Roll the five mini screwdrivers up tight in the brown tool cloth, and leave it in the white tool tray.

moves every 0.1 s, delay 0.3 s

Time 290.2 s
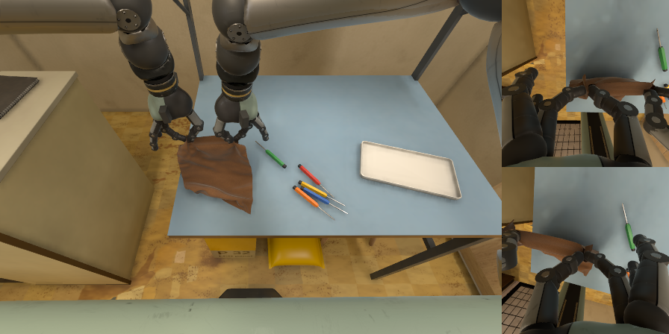C555 R489607348491599508593506535000t500489645i523577645m500504647r477578645e563513314 L458607348506600500600494501000t500511643i523423645m500494643r477422645e398516303

R504471473498503499500t500517492m500475485e505479486 L504471473498500500500e499478482
R504471473498503499500t500516493i500499500m500477487r500499500e503474482 L504471472497500500500e499479482
R504471472498503499500t500514494m500479489e505477484 L504471472e498484484
R504473473498503499500t500515493m500477487 L504473474498500500500e498485484
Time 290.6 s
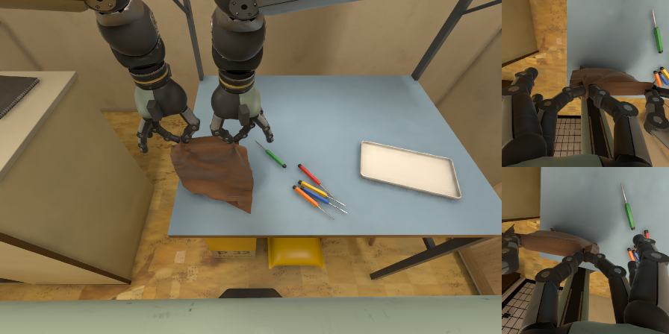C555 R491594336492599506595506531000t500489645i523577645m500504647r477578645e567506310 L460595336505600499600495501000t500511643i523423645m500494643r477422645e396506296

R504476476498502500500t500514493m500478488 L503476476498500500500e501481481
R503478480498501500500i500501500m500479488e504485486 L502478479498500500500e501483483
R502480482e501481483 L502480482498500500500
R502482483498500499500t500514494r500501500e500485486 L502482483498501500500
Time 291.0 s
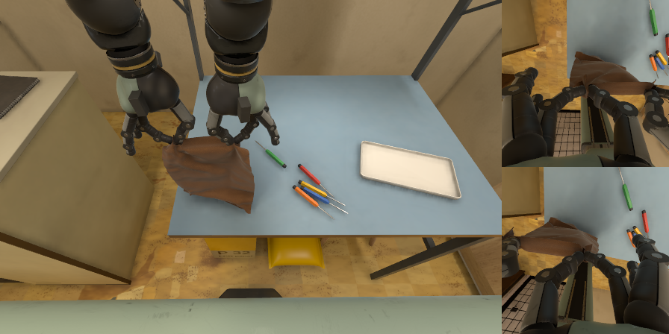C555 R492582325493600505596505526000t500489645i523576645m500504647r477577646e569496304 L461583325506600496600495502000t500511643i523423645m500494643r477422645e394498288

R501482483 L501482483498501500500
R501482483498500500500 L501482483498500500500
R502483484 L502483484
R502489490 L502489489
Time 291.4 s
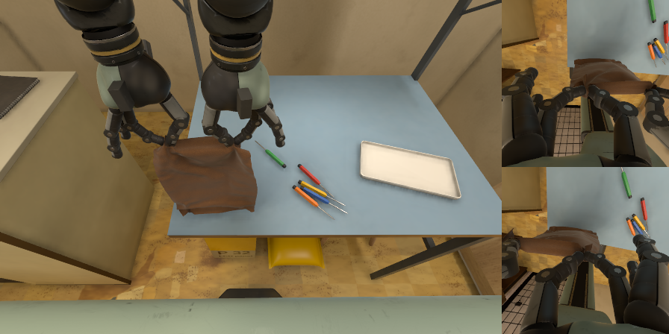C555 R493573317494600502597505525000t500489645i523578645m500504647r477577645e570490297 L462574317506600494600494501000t500511643i523423645m500494643r477422645e393492281

L501496496499500501500
hold
R501500500499500499500
hold
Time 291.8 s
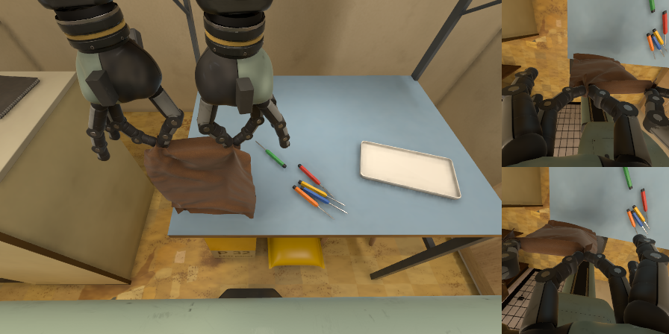C555 R493567311494600501597506525000t500489645i523577645m500504647r477578645e572487294 L462568311506600492600494502000t500511643i523423645m500494643r477422645e392490277

hold
hold
hold
R501500499
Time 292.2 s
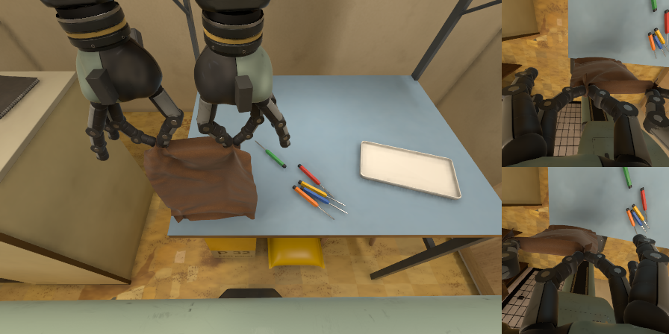C555 R493567311495600500597505525000t500489645i523577645m500504647r477578645e571487294 L462568311505599491600495502000t500511643i523423645m500494643r477422645e393490277

hold
hold
hold
hold
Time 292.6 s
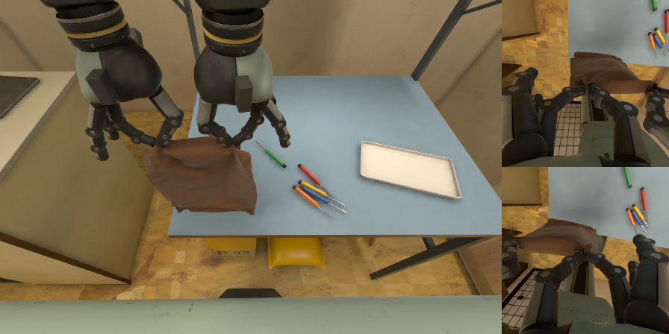C555 R493567311495600500597505525000t500489645i523577645m500504647r477578645e571487294 L462568311505599491600495502000t500511643i523423645m500494643r477422645e393490278

hold
hold
hold
hold
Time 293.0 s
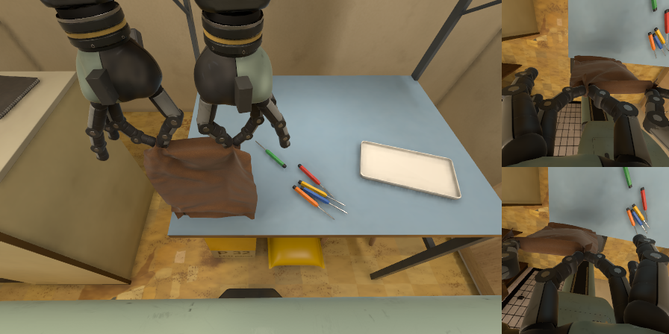C555 R493567311495600500597505525000t500489645i523577645m500504647r477578645e571487294 L462568311505599491600495502000t500511643i523423645m500494643r477422645e393490278

hold
hold
hold
hold
